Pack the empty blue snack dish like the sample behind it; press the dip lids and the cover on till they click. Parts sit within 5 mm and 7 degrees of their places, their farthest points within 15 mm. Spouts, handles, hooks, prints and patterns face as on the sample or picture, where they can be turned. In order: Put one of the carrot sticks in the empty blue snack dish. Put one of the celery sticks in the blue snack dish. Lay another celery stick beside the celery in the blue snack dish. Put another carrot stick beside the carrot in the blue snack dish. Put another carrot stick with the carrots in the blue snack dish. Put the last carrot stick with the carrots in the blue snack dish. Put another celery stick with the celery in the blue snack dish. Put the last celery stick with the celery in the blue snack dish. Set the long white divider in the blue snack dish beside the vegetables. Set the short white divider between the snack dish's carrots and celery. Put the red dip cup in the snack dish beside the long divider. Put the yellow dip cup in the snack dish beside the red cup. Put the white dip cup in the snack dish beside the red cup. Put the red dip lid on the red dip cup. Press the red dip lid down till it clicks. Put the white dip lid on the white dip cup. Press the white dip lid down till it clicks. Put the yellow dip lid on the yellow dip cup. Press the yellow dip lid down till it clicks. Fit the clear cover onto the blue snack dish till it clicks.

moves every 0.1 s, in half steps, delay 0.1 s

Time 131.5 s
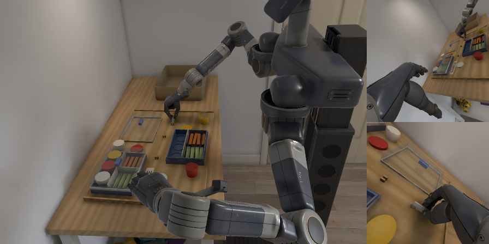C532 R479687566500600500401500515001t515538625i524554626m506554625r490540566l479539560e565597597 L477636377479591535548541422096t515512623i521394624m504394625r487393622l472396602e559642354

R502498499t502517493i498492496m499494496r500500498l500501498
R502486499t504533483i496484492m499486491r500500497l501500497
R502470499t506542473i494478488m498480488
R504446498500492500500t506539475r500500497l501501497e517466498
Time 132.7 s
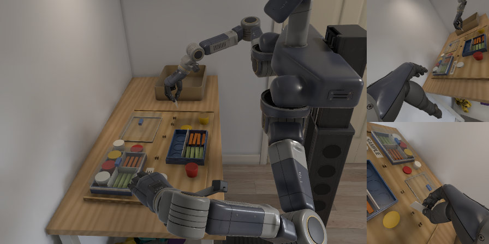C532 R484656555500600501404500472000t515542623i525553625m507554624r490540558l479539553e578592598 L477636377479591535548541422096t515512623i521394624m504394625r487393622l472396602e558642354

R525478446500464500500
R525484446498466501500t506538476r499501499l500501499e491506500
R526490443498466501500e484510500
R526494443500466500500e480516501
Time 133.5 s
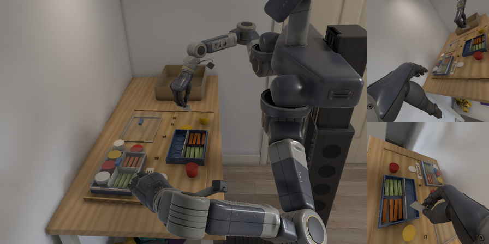C532 R496651529500600501433501426000t516542623i525553625m507554624r490543556l478541551e572597599 L477636377479591535548541422096t515512623i521394624m504394625r487393622l472396602e559642354

R527506440500466500500e461512496
R527516440500464500500e456520494
R528528442497464499500e454524490
R525544448497466499500e457534491
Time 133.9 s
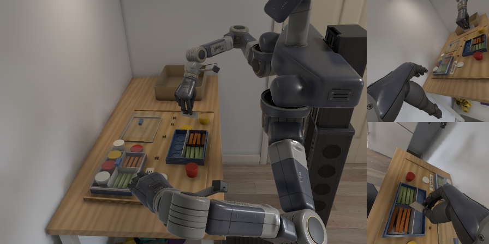C532 R501654516500600501456501410000t516542623i525553625m507554624r490543556l478541551e564600598 L477636376479591535548541422096t515512623i521394624m504394625r487393622l472396602e558642354

R522558456500466500500
R515570469500468500500
R509572484500474500500
R506558494500484500500e484532491
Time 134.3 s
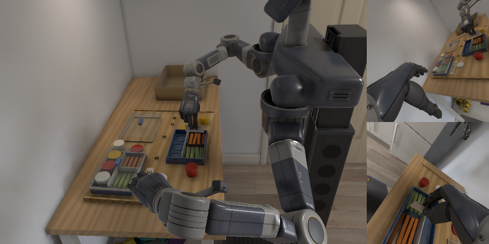C532 R505668507501600500479501402000t516542623i525553625m507554624r490543556l478541551e554610595 L477636376479591535548541422096t515512623i521394624m504394625r487393622l472396602e559642354

R504538500500492500500
R503516501
hold
hold
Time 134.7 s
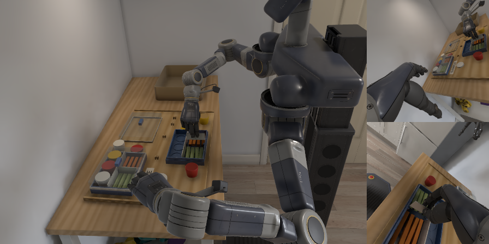C532 R505675506501600501485501401000t516542623i525553625m507554624r490543556l478541551e552615594 L477636376479591535548541422096t515512623i521394624m504394625r487393622l472396602e559642354

hold
R501500502
R500504504494502501500
R498510505486504503500
R498514505486504503500
R500518504492502502500
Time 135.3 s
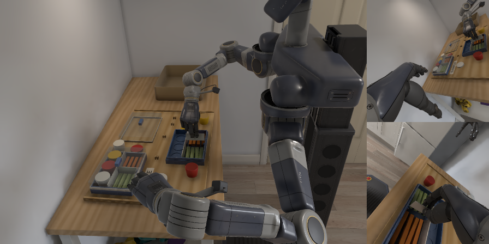C532 R505676507500600495483495402000t516542623i525553625m507554624r490543556l478541551e555618594 L477636376479591535548541422096t515512623i521394624m504394625r487393622l472396602e559642354

R501516502
hold
Ri493477488
hold
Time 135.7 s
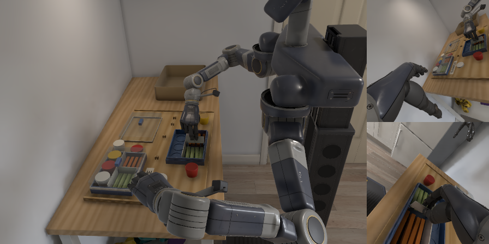C532 R505679507499600492482492402000t516542623i525553625m507554624r490543556l478541551e558622595 L477636376479591535548541422096t515512623i521394624m504394625r487393622l472396602e559642354

hold
hold
R503500501499502498500
R503502501
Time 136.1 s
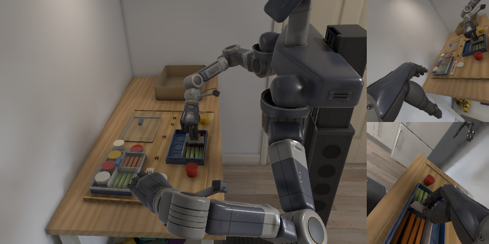C532 R505679507499600492483492402000t515542623i524553625m507553624r490543556l478541551e558622595 L477636376479591535548541422096t515512623i521394624m504394625r487393622l472396602e559642354

R503504501499500498500
R503506501
R503510501
R501512502
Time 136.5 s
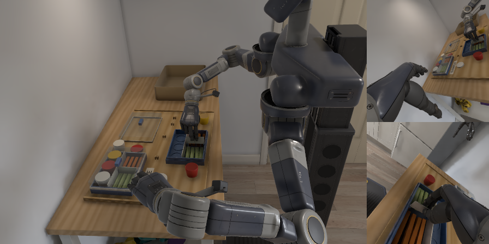C532 R505680507500600491482492402000t515542623i524553625m507553624r490543556l478541551e558623594 L477636376479591535548541422096t515512623i521394624m504394625r487393622l472396602e559642354

R501508502
hold
R503500501
hold
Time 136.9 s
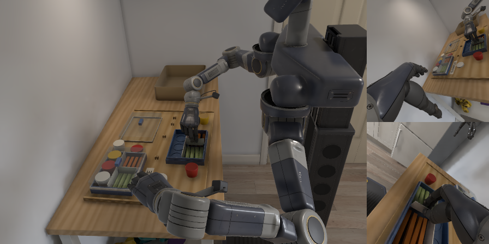C532 R505682507500600491482492402000t515542623i524553625m507553624r490543556l478541551e558624594 L477636376479591535548541422096t515512623i521394624m504394625r487393622l472396602e559642354

R503500501
R503508501
R503518501e496504497
R501518502
R500512500
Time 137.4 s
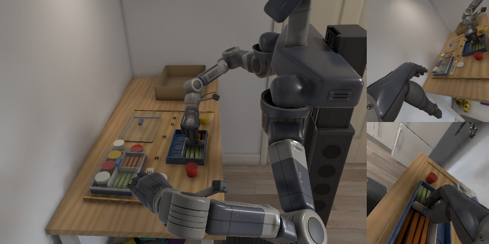C532 R505685507500600491482492402000t515542623i524553625m507553624r490543556l478541551e558625594 L477636376479591535548541422096t515512623i521394624m504394625r487393622l472396602e559642354

R503506501
R503502501
hold
Rt507538477i493476487
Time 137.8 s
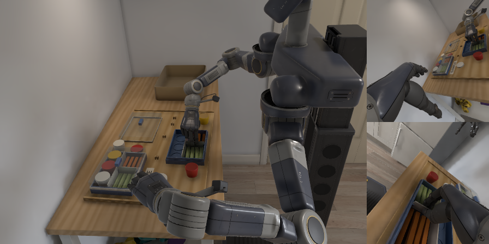C532 R505686507500600491482492402000t515542623i524553625m507553624r490543556l478541551e558626594 L477636376479591535548541422096t515512623i521394624m504394625r487393622l472396602e559642354

Rt505530484i495482491m498485492
Rt501511496i498494498m499495498
R503500501500502500500t500499500i500501500m500501500
Rt500498500i500502500m500502500
R501498502500500500500t500497500i500503500m500503500
R501488502t500497500i500504500m500504500
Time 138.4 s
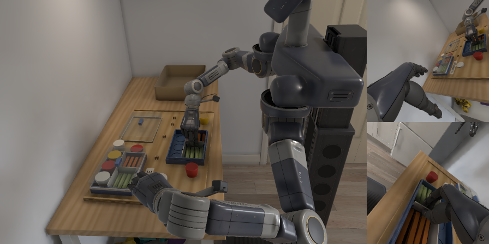C532 R505686507500600491481492402001t515539624i524554626m507555625r490543556l478541551e558626594 L477636376479591535548541422096t515512623i521394624m504394625r487393622l472396602e559642354

R503476501t500492500i500508500m500507500r500498504l500500503
R503470501t500494500l500499503
R503472501r500498507l501498506
R503482501r500500504l500499504
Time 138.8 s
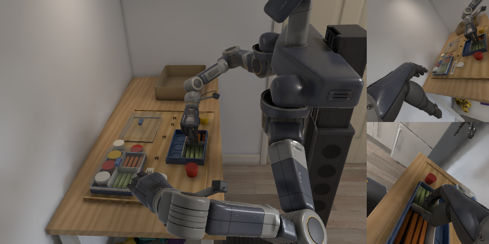C532 R505682507500600492481492402013t515533624i524561625m507562625r490541559l478541553e558624594 L477636376479591535548541422096t515512623i521394624m504394625r487393622l472396602e559642354

Rt500499501r500500502l500500503
Rr500500502l500500502
Rr500500502
hold
Rt500495501i500506502m499497498r500499501l501500501
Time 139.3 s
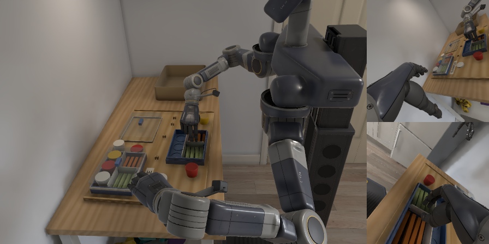C532 R505679507500600491481492402017t515531625i524563626m507563625r490541564l478540558e558623595 L477636376479591535548541422096t515512623i521394624m504394625r487393622l472396602e559642354

Rt499483502i497520503m498486486r500499501
Rt500468501i497533501m498480468
Rt500463498i494535497m500485460r500500501l500499501
Rt500472496i494524495m501496467r500500501
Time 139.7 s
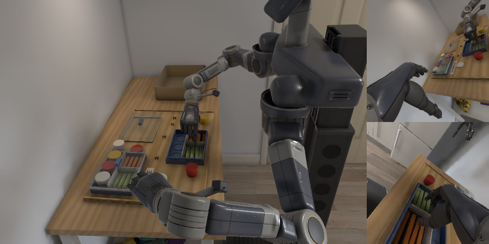C532 R505679507500600491481492402043t515509627i522589628m505545602r490540565l479540559e558623595 L477636376479591535548541422096t515512623i521394624m504394625r487393622l472396602e559642354

Rt500485496i494511496m501500481
hold
Rm500499496
Rt500499500
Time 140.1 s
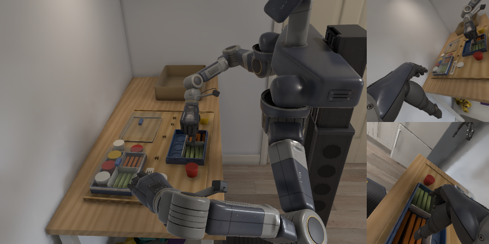C532 R505679507500600491481492402069t515488623i515602625m506543576r490540566l478539560e558623595 L477636376479591535548541422096t515512623i521394624m504394625r487393622l472396602e559642354

hold
Rt500502501i500499500
R502494495t500515502i500491501
R501486486500502500500t500512501i500489500
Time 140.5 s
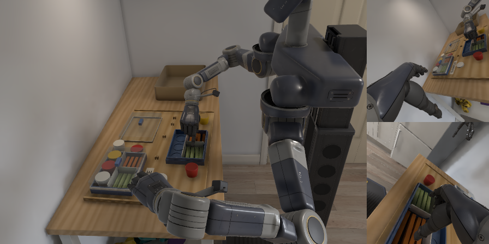C532 R505679507500600491481492402068t515489623i515599626m506543574r490540566l478539560e558623595 L477636376479591535548541422096t515512623i521394624m504394625r487393622l472396602e559642354

R497488465503508501500t500511500e463476490
R494494438504518500500t500509500i500498498e437466479
R494498420504526500500t500505500e421464467
R492500413504530500500e412466454
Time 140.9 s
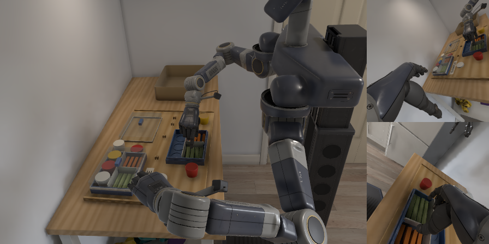C532 R503677496500600494472494404048t515504624i515590626m506543574r490540566l478539560e550618592 L477636377479591535548541422096t515512623i521394624m504394625r487393622l472396602e559642354

R494498412504532500500t501512500i501487500m500500499r500500499l501501499e411480443
R494498412504534500500t500503500i500496500m501500500r500500501l501500500e414502432
R492498413503532501500t501513500i501487500m500500499r500500499l500500499e422524421
R491500419502530499500t499496500i499503500m500500501r500500501l500500501e432528419
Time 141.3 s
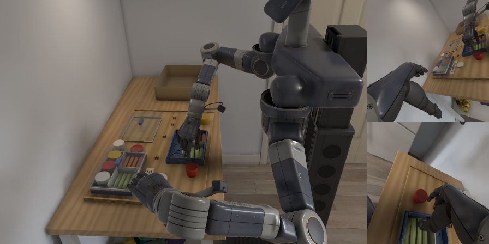C532 R502678477500600498450498413036t515511625i516583626m506543574r490540566l479539559e530614579 L477636376479591535548541422096t515512623i521394624m504394625r487393622l472396602e559642354

R495508439502522499500t500496500
R497520468503514501500
R502518490
R503508501498502501500i500501500
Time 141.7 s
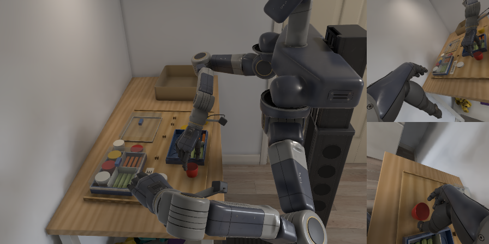C532 R500681465500600501438500421040t515509625i515585626m506543575r490540566l479539560e519620565 L477636376479591535548541422096t515512623i521394624m504394625r487393622l472396602e559642354

Rl500500499
hold
hold
R501504502t499504500i500497500
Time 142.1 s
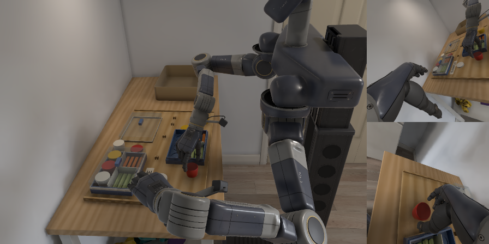C532 R500681465500600500438500422041t515508625i515585626m506543575r490540566l479539559e519621565 L477636376479591535548541422096t515512623i521394624m504394625r487393622l472396602e559642354

R499514503
R500518504502500499500i500496500
R502516504t500503500i500496500
R503510501t500503500i500496500
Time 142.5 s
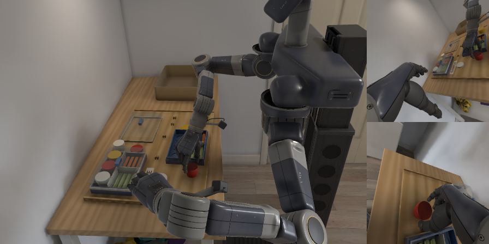C532 R500684466500600500438500422036t515511625i515582626m506543575r490540566l478539559e519623565 L477636376479591535548541422096t515512623i521394624m504394625r487393622l472396602e559642354

Ri500495500
Rt500503500i500495500
Rt500504500i500494500
Ri500499500
Rt501502499i501496499m500500499
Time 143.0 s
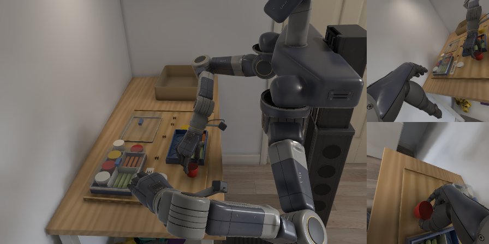C532 R500685466500600500438501422030t514515625i515576626m506543575r490540566l478539559e519623565 L477636376479591535548541422096t515512623i521394624m504394625r487393622l472396602e559642354

R501488502t501508499i501491498m500500498r500500498l500500499
R502472504t501513498i501485497m500500497r500500497l501500497
R498454517t501515498i501486497m500500497e503464519
R491440539500496500500t501516498i501486498m500500497r500500497e516446539
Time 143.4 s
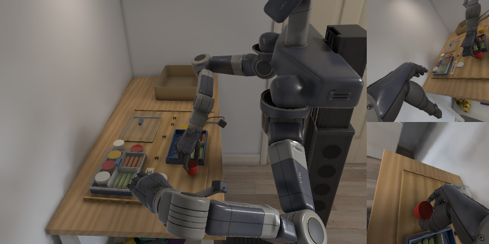C532 R500681466500600500438501422028t515516624i515574625m506543572r490540564l479539558e519622565 L477636376479591535548541422096t515512623i521394624m504394625r487393622l472396602e559642354

R483448566500494500500i502486498m500500497r500500497l501501498e537452557
R477472589500494500500m500500497l501500498e558470571
R472490601498492501500i502485497m500500497r500500497l500500498e572478575
R470498605500492500500m500500497r500500497l500500498
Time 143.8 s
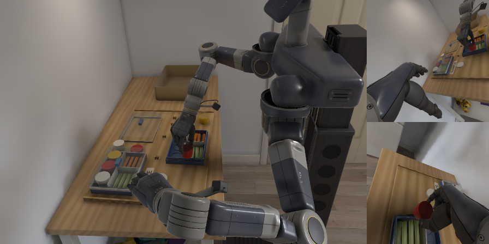C532 R495672482500600500441500419027t515517624i515574625m506543569r490540561l479540555e527612577 L477636376479591535548541422096t515512623i521394624m504394625r487393622l472396602e559642354

R470500602500494500500
R474498595500494500500m500500497r500501497l500501498
R479498579500494500500
R486500555e532506517
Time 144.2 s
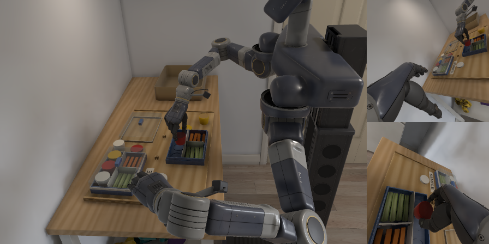C532 R488672504500600500445500416027t515516624i515574625m506544565r490540558l479540553e544612590 L477636376479591535548541422096t515512623i521394624m504394625r487393622l472396602e559642354

R494500531m500501498r499501499l500501499
R498500513
hold
R502498499m500501499r500501499l500501499
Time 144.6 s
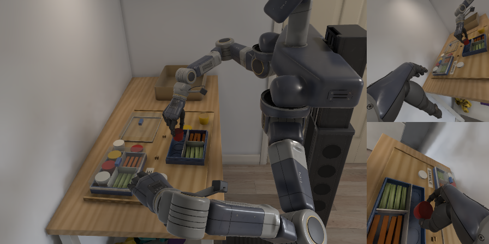C532 R486672510500600500446500416028t515516624i515574625m506544563r490541557l478541552e548613592 L477636376479591535548541422096t515512623i521394624m504394625r487393622l472396602e559642354

hold
R502508499502498499500
R501522497504498495500
R501536497504500495500
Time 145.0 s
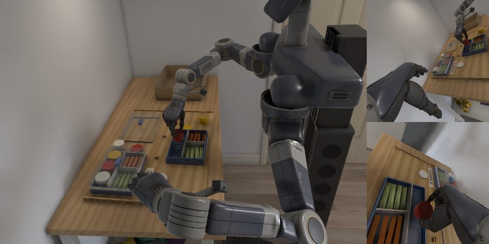C532 R486674509501600501447501415028t515516624i515574625m506545562r490542556l478542551e548613592 L477636376479591535548541422096t515512623i521394624m504394625r487393622l472396602e559642354

R501544497
R502538499e495516496
R503524501
R503514501
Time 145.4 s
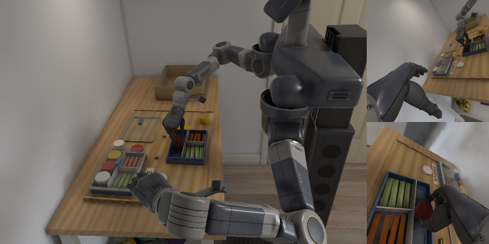C532 R486682509503600502447504416028t515516624i515574625m506545562r490542556l478542551e545616590 L477636376479591535548541422096t515512623i521394624m504394625r487393622l472396602e559642354

hold
hold
Rt501514498i501487498r500501500
Rt500507499i500494499
Rt500499500i500501500r500499500
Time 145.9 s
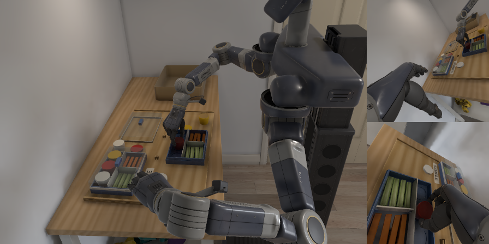C532 R486684509502600502446503416028t515516624i515574625m506545562r490542556l478542551e545617590 L477636376479591535548541422096t515512623i521394624m504394625r487393622l472396602e559642354

Rt500498500i500501500r500499500
R501496502t500497500i500502500
R502484504t500497500i500503500
R506470506500498500500t500492500i500510500m500499503r500499502l500499502
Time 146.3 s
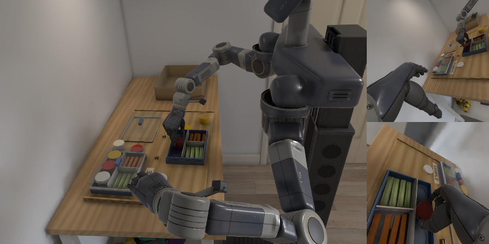C532 R486683509502600502447503416032t515514625i515576625m506545562r490542556l478542551e545617590 L477636376479591535548541422096t515512623i521394624m504394625r487393622l472396602e559642354

R518460525498488501500t500494500m500498507r500499506l500499503
R531458545498478501500t500496500m500498508l501498506
R540474563498470501500i500502500m500499507l500499503e558504524
R545492571499466498500t501501500m500500505r500500502e561512522
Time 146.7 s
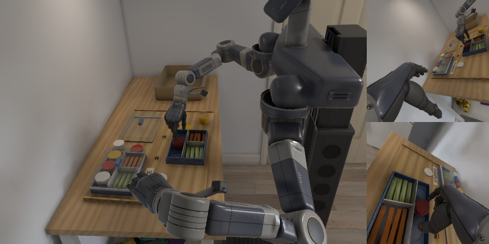C532 R490676514502600502454503411042t514507625i515585625m506543568r490540561l478541554e552615593 L477636376479591535548541422096t515512623i521394624m504394625r487393622l472396602e559642354

R544500570499466498500r500500502l500500502e556518516
R542500566498464501500t500501500m500501502r500500502e549518510
R541500564498464501500r500500502e540514506
R540500563500464500500m500500501r500500502l500500502e530504505
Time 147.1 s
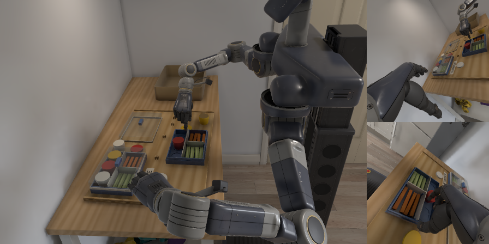C532 R499674529501600501479501402041t515508625i515586626m506543573r490540563l478540557e565619597 L477636377479591535548541422096t515512623i521394624m504394625r487393622l472396602e559642354

R538500563500464500500r500500502e525498505
R538500563500464500500
R542500566500464500500l501499501
R543502568500464500500
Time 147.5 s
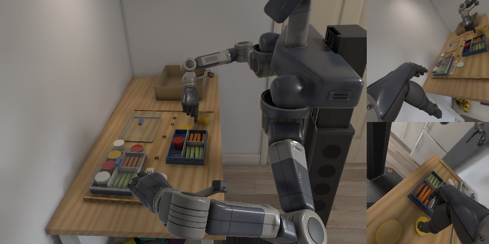C532 R507674543500600501507501400041t515508625i515586626m506543574r490540566l478540559e572620598 L477636376479591535548541422096t515512623i521394624m504394625r487393622l472396602e558642354

R542510566500466500500e522496502
R539522561500470500500e514494501
R525530539500480500500
R511530517502488499500
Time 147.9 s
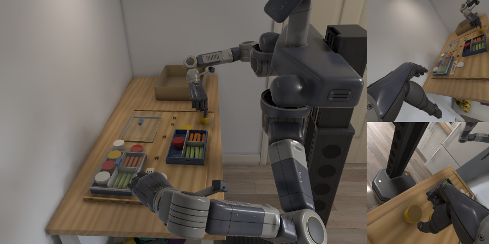C532 R516677558499600500532500405041t515508625i515586626m506543574r490540566l479539560e578619599 L477636377479591535548541422096t515512623i521394624m504394625r487393622l472396602e558642354

R504518503
hold
R502500499500500500500
hold
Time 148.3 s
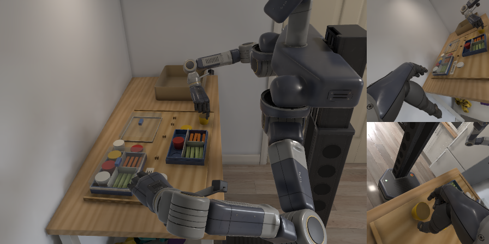C532 R517681560500600500537500407041t515508625i515586626m506543574r490540566l479539560e578621599 L477636377479591535548541422096t515512623i521394624m504394625r487393622l472396602e558642354

Rt500503500i500496500
R501508502t500504500
R502516504499500498500i500496500
R504516503t500504500i500495500
R503512501t500503500i500495500
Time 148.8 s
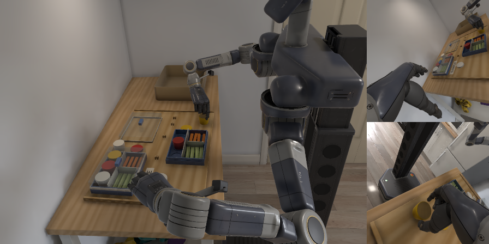C532 R518683560500600500537500407036t515511625i515582626m506543574r490540566l479539560e577622598 L477636377479591535548541422096t515512623i521394624m504394625r487393622l472396602e558642354

R502508499t500503500i500495500
R502502499t500503500i500495500
Rt500504500i500495500
Rt500499500i500499500
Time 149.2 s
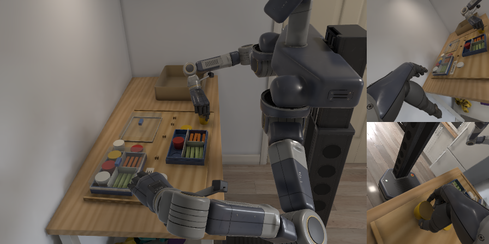C532 R518685560501600500537499407030t515514625i515576626m506543574r490540566l479539560e577623598 L477636377479591535548541422096t515512623i521394624m504394625r487393622l472396602e558642354

Rt501505499i501494499m500500499r500500499l500500499
R501496502t501511498i501489498m500500497r500500497l500500497
R500484500t501516498i501486497l501500497
R498466496t501514498m500500497r500500497e497480504
R488448482t501515498i502485497m500500497r500500497l501501498e484472504
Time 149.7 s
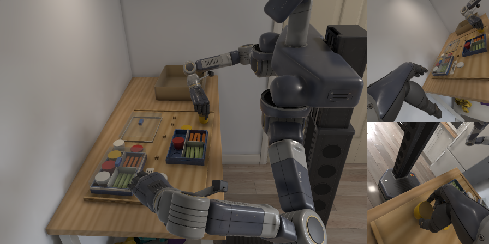C532 R517683560500600499537499407027t515516624i515574625m506543572r490540563l479539557e577623598 L477636377479591535548541422096t515512623i521394624m504394625r487393622l472396602e558642354

R473438462m500500497l500500498e464474501
R455456440m500500497r500500497l500500498e441484495
R440482425m500500497r500500497l500500498e421494488
R435494421e414502480
